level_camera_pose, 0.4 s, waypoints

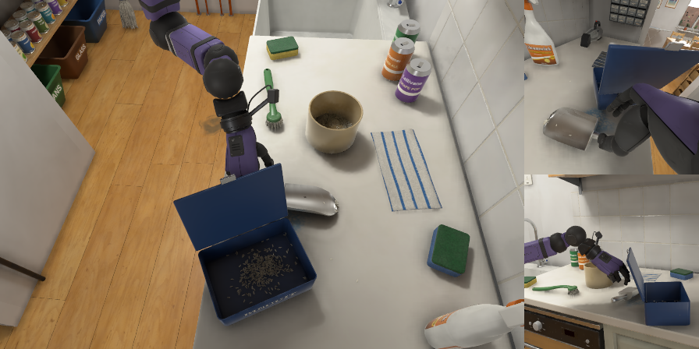R -1 612 367, 46 88 -6, -20 4 -98, 42, tips 15 19 122, 24 76 123, 6 76 123, -9 31 78, -18 32 70. Base. Camera 710, -2 85 53, 100 3 0
R500653342546588494480504402042t500500500i500500500m500500500r500500500l500500500 B500500500

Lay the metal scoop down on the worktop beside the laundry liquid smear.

R500636342546589495480504402042t500499500l501500500
